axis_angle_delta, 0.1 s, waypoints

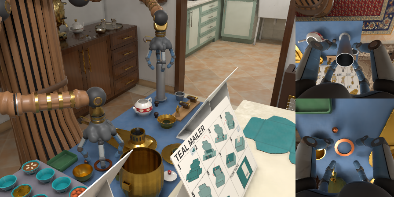R 589 -210 750, 0 0 -100, 72 70 0, 100, tips 0 -60 179, 59 0 178, 0 60 179, -59 0 179. L 481 450 932, 0 0 -100, -70 72 0, 75, tips 0 47 179, 47 0 179, 0 -47 179, -47 0 179. Base. Camera 1297 -897 1504, -50 74 -45, 83 55 -2

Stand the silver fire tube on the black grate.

right position: 0.0 -0.1 0.0; rotation: -0.21 0.97 -0.15 0.2; gripper: 10.0; thumb: 0.0 0.0 0.0; index: 0.0 0.0 0.0; middle: 0.0 0.0 0.0; ring: 0.1 0.0 0.0
left position: 0.0 0.0 0.0; rotation: 0.51 -0.82 0.25 0.3; gripper: 4.9; thumb: 0.0 -1.4 0.0; index: -1.4 0.0 0.0; middle: 0.0 1.5 0.0; ring: 1.3 0.0 0.0
base: 0.0 0.0 0.0
